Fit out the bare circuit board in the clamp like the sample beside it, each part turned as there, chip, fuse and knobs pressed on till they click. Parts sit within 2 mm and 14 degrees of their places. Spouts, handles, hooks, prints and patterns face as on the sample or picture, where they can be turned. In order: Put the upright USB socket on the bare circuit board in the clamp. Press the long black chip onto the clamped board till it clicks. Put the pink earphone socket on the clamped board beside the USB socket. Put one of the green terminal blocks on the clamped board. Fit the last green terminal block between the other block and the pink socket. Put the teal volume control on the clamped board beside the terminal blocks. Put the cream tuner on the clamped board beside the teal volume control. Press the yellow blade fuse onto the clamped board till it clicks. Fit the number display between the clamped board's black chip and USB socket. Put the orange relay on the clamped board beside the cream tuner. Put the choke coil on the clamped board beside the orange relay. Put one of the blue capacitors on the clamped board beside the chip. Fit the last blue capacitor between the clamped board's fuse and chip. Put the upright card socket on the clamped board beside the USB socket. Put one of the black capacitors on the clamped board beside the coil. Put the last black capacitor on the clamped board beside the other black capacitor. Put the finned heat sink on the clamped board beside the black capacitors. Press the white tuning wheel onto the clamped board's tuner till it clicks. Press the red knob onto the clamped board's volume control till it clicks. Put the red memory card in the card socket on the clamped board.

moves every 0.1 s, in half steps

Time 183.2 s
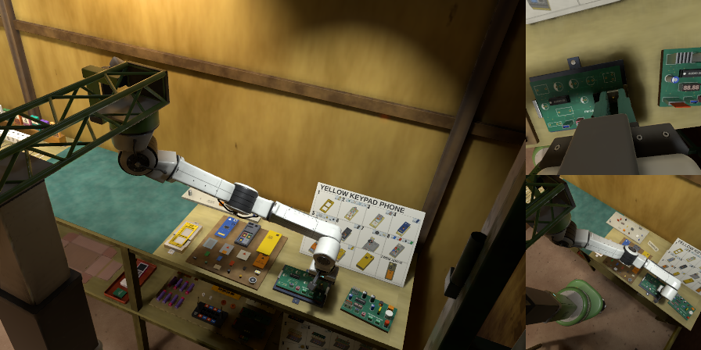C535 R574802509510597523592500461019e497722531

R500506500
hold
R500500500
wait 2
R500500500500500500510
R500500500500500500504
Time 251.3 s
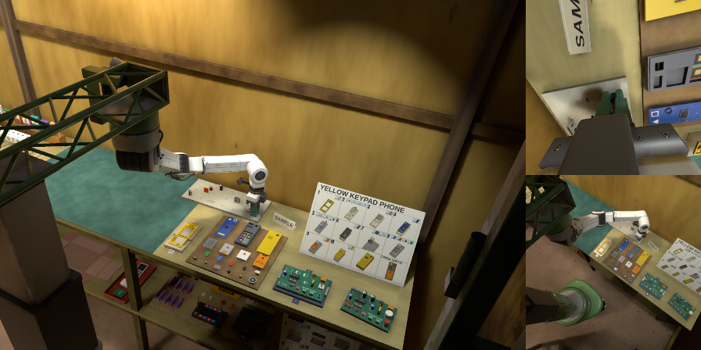C535 R511805610500600500459500409011e431733593

hold
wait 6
R500490500
R500484500
R500486500
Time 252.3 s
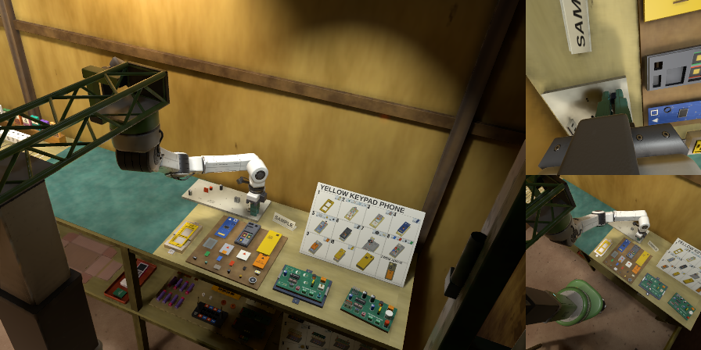C535 R511804610500600500459500409011e431733593

hold
R500494500
hold
hold
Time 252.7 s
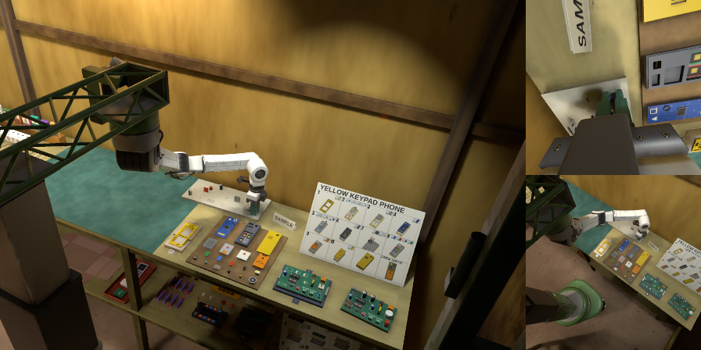C535 R511803610500600500459500409011e431732593

R498498498512500495490
R498498498525502488500
R498498496531502487500
R498498498531500487500
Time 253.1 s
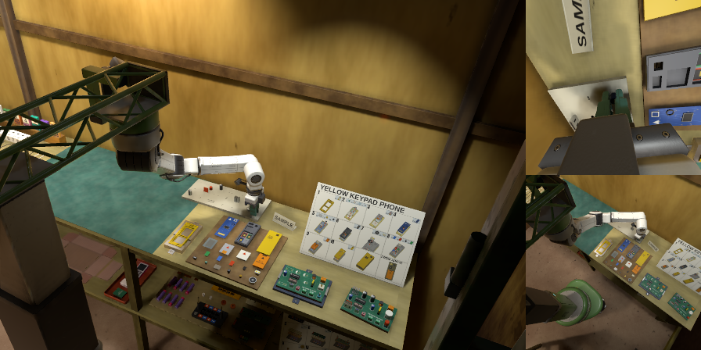C535 R511804610506599514459515410011e425735592

R498498498531500487500
R498498498531500485500
R500498498531500485500
R500496498529500486500e475510492
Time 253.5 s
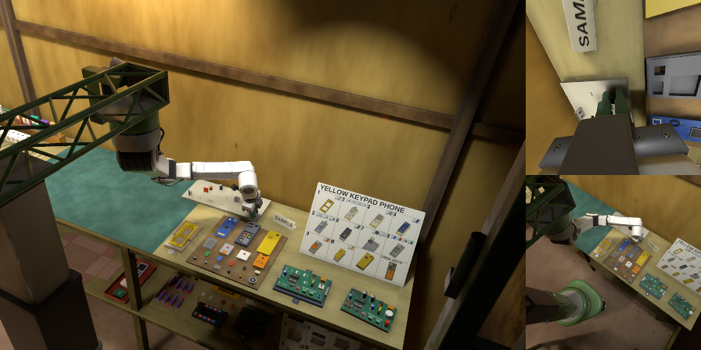C535 R510804610516592535462539416011e418739589

R500496498519500492500
hold
hold
hold
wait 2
